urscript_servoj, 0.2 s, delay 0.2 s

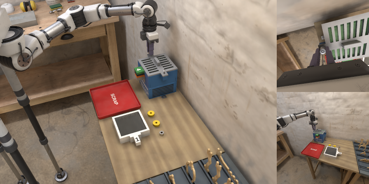R joints -51 95 84 75 -94 -98 -36, 832 136 171, -1 0 -100, 19 -98 0, 19. Torso joints 690. Base. Camera 653 -978 865, 7 76 -65, 99 -14 -6
servoj([-0.8837, 1.6607, 1.4610, 1.3099, -1.6331, -1.7044, -0.6300])
rq_move(212)
set_torso([0.690])
set_base([0.000, 0.000, 0.0000])

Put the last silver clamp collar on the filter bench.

servoj([-0.8681, 1.7257, 1.4136, 1.3672, -1.6966, -1.7590, -0.7179])
rq_move(235)
set_base([0.000, 0.000, -0.0001])
